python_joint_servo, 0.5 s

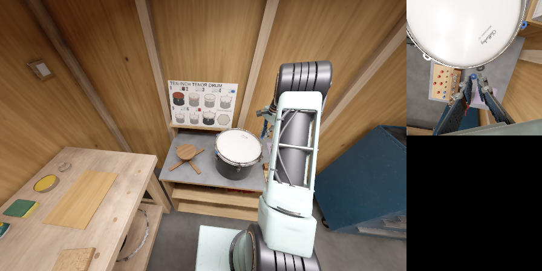R joints 5 46 -16 78 13 58 40, 599 -155 237, 0 -1 -100, 89 45 0, 14. Torso joints 430. Base. Camera 0 144 808, 70 7 -71, 11 -99 0
arm.servo_j([0.086, 0.794, -0.282, 1.367, 0.229, 1.009, 0.691])
arm.gripper.move(0.014)
torso.move(0.430)
base.move(0.000, 0.000, 0.000)

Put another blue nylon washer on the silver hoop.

arm.servo_j([0.064, 0.810, -0.271, 1.306, 0.222, 1.057, 0.699])
arm.gripper.move(0.004)
